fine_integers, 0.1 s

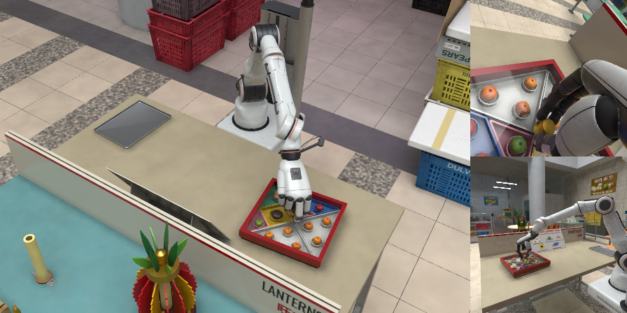R 542 495 71, 2 0 -100, 73 68 1, 20, tips 22 44 176, 34 83 178, 9 87 178, -14 61 79, -31 59 72. Base. Camera 1649 963 1348, -63 -41 -66, -56 83 2
54156,49541,7090,12431,28618,100,1988,2189,4363,17648,3372,8268,17755,874,8694,17757,-1396,6100,7916,-3094,5936,7208,0,0,0

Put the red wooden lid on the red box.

54103,49527,6885,12418,28636,54,2213,2189,4275,17648,3318,8471,17756,872,8883,17755,-1433,6069,7912,-3019,5914,7278,1,-5,0
